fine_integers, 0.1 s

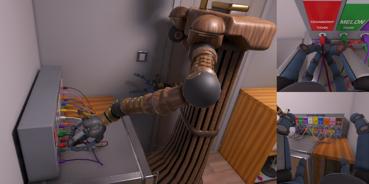R 318 -180 155, 88 45 17, 44 -59 -68, 195, tips 0 -110 179, 109 0 179, 0 109 179, -109 0 179. L 673 449 152, 75 15 -64, 59 -60 54, 13, tips 0 16 179, 18 0 179, 0 -17 179, -18 0 179. Base. Camera 485 1170 810, -11 -88 -45, -99 7 10
31830,-17995,15514,-15814,2259,-15472,19540,0,-10962,17891,10941,2,17898,0,10945,17896,-10942,2,17897,67255,44945,15205,23272,12571,11800,1321,0,1600,17910,1756,-30,17920,-6,-1681,17930,-1819,2,17892,0,0,0

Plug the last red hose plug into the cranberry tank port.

31830,-18015,15508,-15826,2262,-15466,19540,0,-10955,17894,10935,2,17900,0,10935,17900,-10935,2,17900,67246,44929,15207,23272,12572,11797,683,0,1300,17810,1357,-30,17720,-6,-1281,17730,-1519,2,17792,5,-1,1
